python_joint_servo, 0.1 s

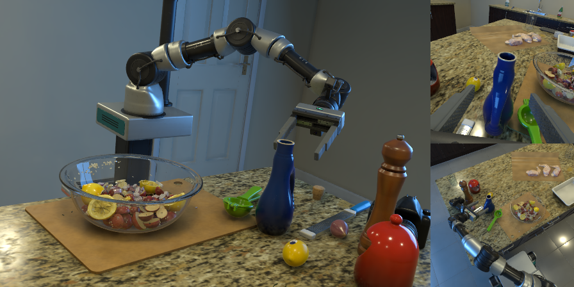R joints -35 60 -24 59 -47 72 110, 711 33 194, 34 -84 -42, -93 -37 0, 96. Torso joints 265. Camera 1495 -885 513, -74 62 -27, 61 78 12
arm.servo_j([-0.615, 1.053, -0.427, 1.025, -0.819, 1.251, 1.914])
arm.gripper.move(0.096)
torso.move(0.265)

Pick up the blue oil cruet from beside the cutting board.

arm.servo_j([-0.582, 1.063, -0.434, 1.037, -0.826, 1.205, 1.916])
